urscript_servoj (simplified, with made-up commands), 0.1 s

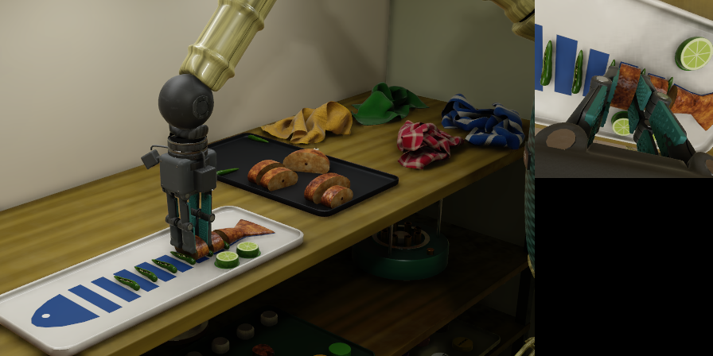R joints 127 0 33 97 -39 -43 85, 728 59 43, 0 0 -100, -53 -85 0, 23. Torso joints 610. Base. Camera 353 1331 656, 18 -92 -36, -98 -19 0
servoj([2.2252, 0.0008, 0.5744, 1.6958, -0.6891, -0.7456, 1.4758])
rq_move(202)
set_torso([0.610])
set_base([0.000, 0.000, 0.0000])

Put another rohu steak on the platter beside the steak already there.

servoj([2.2213, 0.0026, 0.5744, 1.6974, -0.6896, -0.7352, 1.4754])
rq_move(167)
